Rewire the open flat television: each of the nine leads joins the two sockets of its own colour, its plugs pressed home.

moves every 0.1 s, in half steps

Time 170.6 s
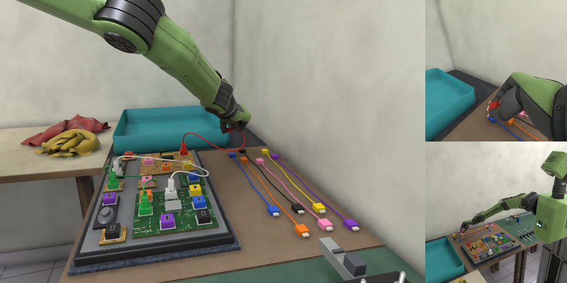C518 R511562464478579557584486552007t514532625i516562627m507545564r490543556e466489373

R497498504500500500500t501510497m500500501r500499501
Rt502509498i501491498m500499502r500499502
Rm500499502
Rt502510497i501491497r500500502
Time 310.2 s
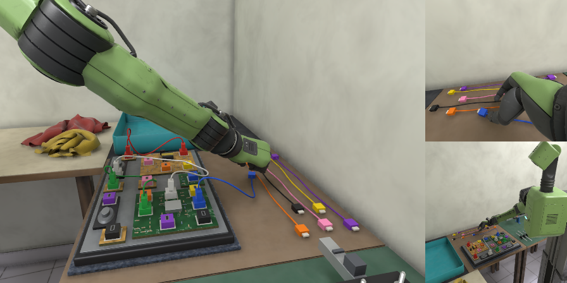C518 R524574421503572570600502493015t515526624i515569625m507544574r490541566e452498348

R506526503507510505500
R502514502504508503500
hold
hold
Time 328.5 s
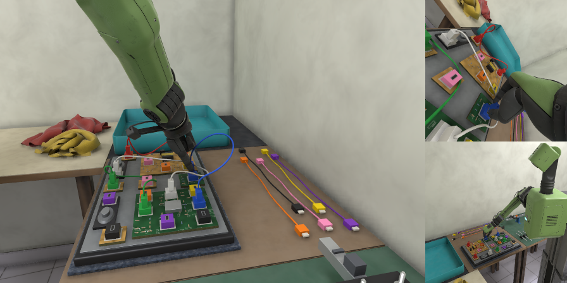C518 R483570415535593511480496598006t516531624i516560625m507545563r490543556e463473338

R498502500t501519494i503481493
R502500500
R504500501
hold
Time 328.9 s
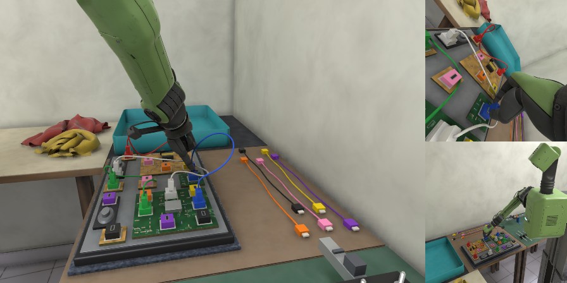C518 R484570415535593511480496598006t514531624i515560625m507545563r490543556e463473338

R502500500
hold
hold
R500502500t503513496i503486495
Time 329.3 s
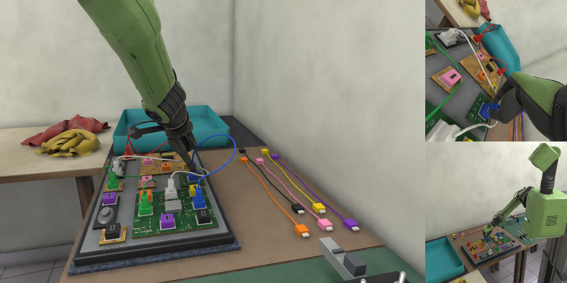C518 R484570415535593511480496598006t513531624i515560625m507545563r490543556e463473338

Rt503515496i503484495
Rt503517495i503482494
Rt503519494i503481493
hold
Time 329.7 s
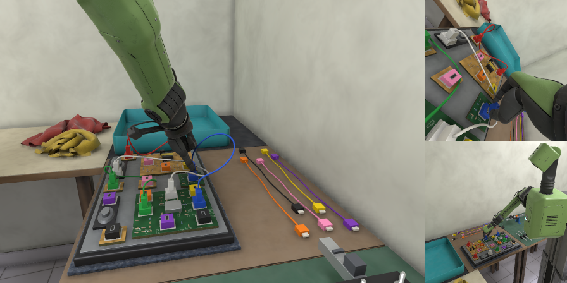C518 R484570415535593511480496598006t514531624i516560626m507545563r490543556e463473338

hold
R502500502
R502498502500500502500
R502498500499500504500
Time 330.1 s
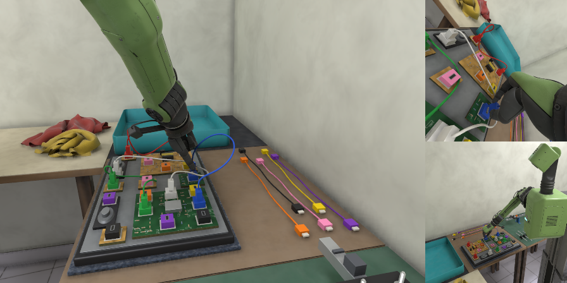C518 R484570416534594510480496598006t513531624i518560626m507545563r490543556e464472339

R502498498499500504500
R501498496499500504500t503516496i500484494
Rt503510498i500489497
R500502498500500500500t503509498i500490497
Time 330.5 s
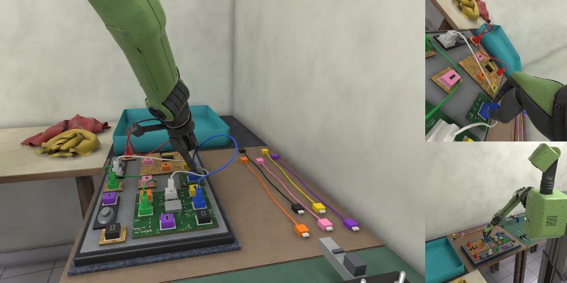C518 R484570415532594510480496598007t514530625i516560626m507545563r490543556e464471339

R500504498500500498500
R500504498501500496500t501510497
R500504498t501512497i502487496
R500504498t501514496i502486495
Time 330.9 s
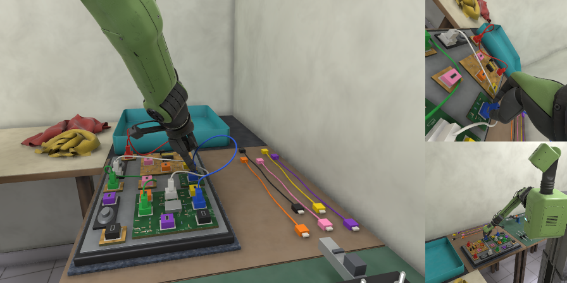C518 R484570415533594511480496598007t513530624i515560626m507545563r490543556e464472339

Rt502516495i503484494
R502504498t502518495i503482493
Rt503519494i504480493
R502504498500500500500t503520494
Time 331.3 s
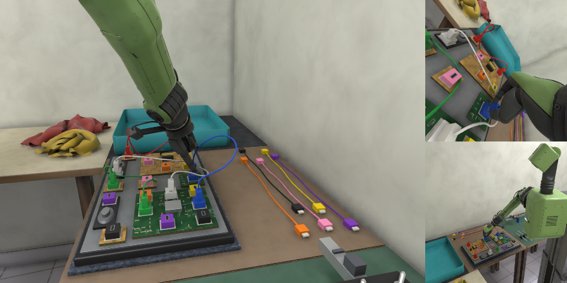C518 R484571415534594511480496598006t512531624i517560626m507545563r490543556e463473338

hold
Ri501481492
R501504496
hold
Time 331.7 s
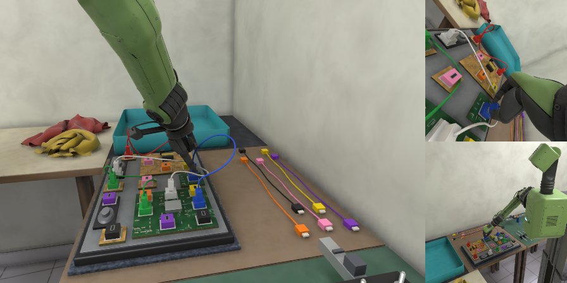C518 R484571415533594511480496598006t511531624i517559626m507545563r490543556e463473338

R502502498
R502500502
R504490503494492497500
R506480503487480494500
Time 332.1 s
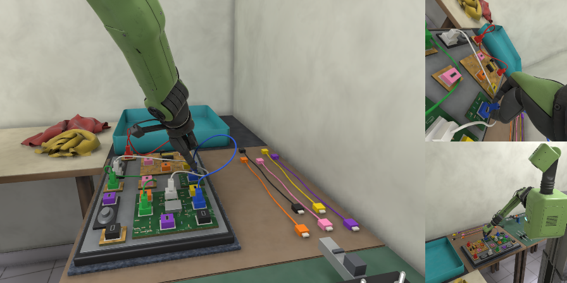C518 R485569415535593510476499597006t511531624i517559626m507545563r490543556e464471339

R516470511484482497500t505516495i502485494
R530462524489496506500t504510498i500490497
R538468525501518518500t504509498i500491497
R539480521516538527500
